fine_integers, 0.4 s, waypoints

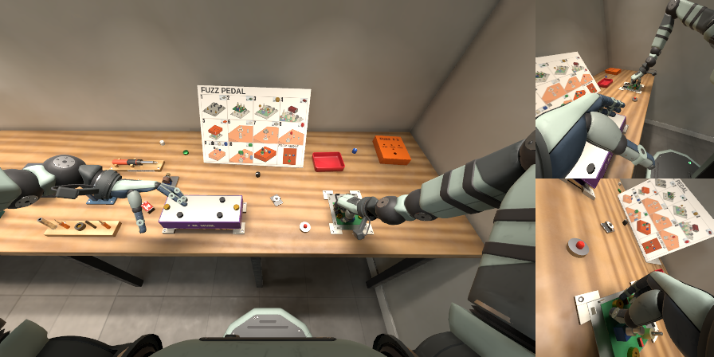R 454 -243 31, 0 0 -100, 87 50 0, 9, tips 13 26 105, 12 57 105, 6 37 62, -8 35 55. L 354 239 225, -56 -51 -66, -67 75 -1, 81, tips 13 10 103, 18 -89 104, 3 -89 105, -11 -90 102. Base. Head 0 52. Camera 130 1 644, 62 0 -78, 0 -100 0
45447,-24263,3126,15698,27170,-21,862,1332,2564,10452,1235,5657,10532,562,3716,6214,-841,3476,5509,35398,23899,22496,8237,-21707,3859,8060,1261,1030,10331,1775,-8900,10427,334,-8949,10526,-1056,-9013,10209,0,0,0,-5,8997

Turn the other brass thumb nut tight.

45467,-24278,3126,15698,27164,-26,82,-9,3162,10463,2481,5125,10544,559,3710,6217,-839,3476,5433,35397,23895,22496,8242,-21713,3853,8060,1259,1026,10333,1775,-8897,10428,334,-8946,10526,-1057,-9014,10208,2,7,-3,-16,8993
